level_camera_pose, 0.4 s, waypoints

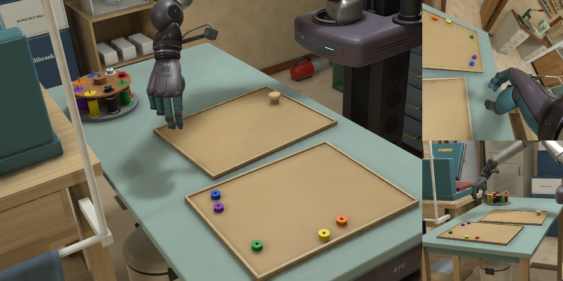R -134 587 1107, 0 100 0, -10 1 -100, 29, tips 15 25 124, 24 69 125, 7 68 125, -10 40 66, -21 39 60. Base. Camera 1501, -5 51 86, 100 10 0
R467647527500600500490501400029t500500500i500500500m500500500r500500500l500500500 B500500500

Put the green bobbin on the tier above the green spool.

R485647489500600500502500400029t500499500
